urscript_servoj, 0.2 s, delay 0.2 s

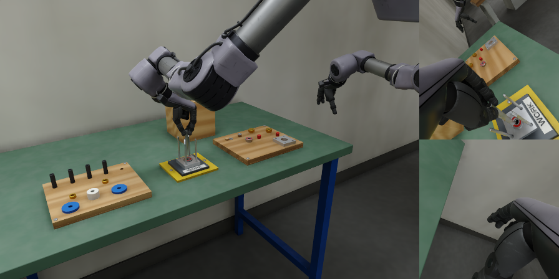R joints 20 0 75 163 55 -172, 612 -203 945, 5 -22 -97, 99 -12 7, 96, tips 15 -12 123, 26 105 124, 5 106 125, -16 106 122, -40 102 103. L joints 12 40 80 78 -86 -82, 450 431 983, 5 -4 -100, -26 97 -5, 0, tips 14 -39 124, 21 -55 126, 5 -49 124, -12 -43 55, -28 -40 51. Torso joints 644. Base. Camera -494 620 1365, 88 -25 -40, -28 -96 -3
servoj([0.3481, 0.0002, 1.3083, 2.8407, 0.9681, -3.0064]) # right
rq_move(0) # right
set_thumb([0.015, -0.012, 0.123]) # right
set_index([0.026, 0.105, 0.124]) # right
set_middle([0.005, 0.106, 0.125]) # right
set_ring([-0.016, 0.106, 0.122]) # right
set_little([-0.040, 0.102, 0.103]) # right
servoj([0.2034, 0.6905, 1.4038, 1.3552, -1.4971, -1.4324]) # left
rq_move(255) # left
set_thumb([0.014, -0.039, 0.124]) # left
set_index([0.021, -0.055, 0.126]) # left
set_middle([0.005, -0.049, 0.124]) # left
set_ring([-0.012, -0.043, 0.055]) # left
set_little([-0.028, -0.040, 0.051]) # left
set_torso([0.644])
set_base([0.000, 0.000, 0.0000])

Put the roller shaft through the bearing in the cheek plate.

servoj([0.3491, 0.0004, 1.3074, 2.8409, 0.9681, -3.0065]) # right
servoj([0.2675, 0.6642, 1.3004, 1.3597, -1.5573, -1.4555]) # left
set_thumb([0.017, -0.053, 0.119]) # left
set_index([0.020, -0.044, 0.122]) # left
set_middle([0.005, -0.047, 0.123]) # left
set_ring([-0.012, -0.044, 0.055]) # left
set_little([-0.027, -0.040, 0.051]) # left
set_base([0.000, 0.000, 0.0004])
